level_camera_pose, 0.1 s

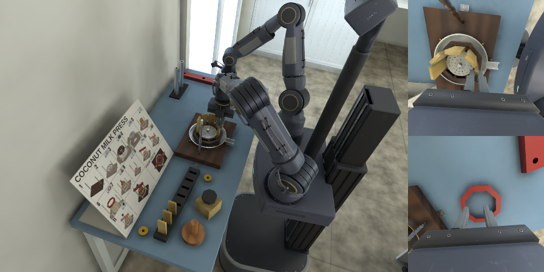R 171 936 1211, 0 100 0, 56 0 83, 34. L 127 882 931, 0 100 -1, 95 0 -32, 7. Base. Camera 1005, 5 72 70, 100 -7 0
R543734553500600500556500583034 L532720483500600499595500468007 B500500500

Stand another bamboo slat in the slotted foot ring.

L532721483500600499595500468022
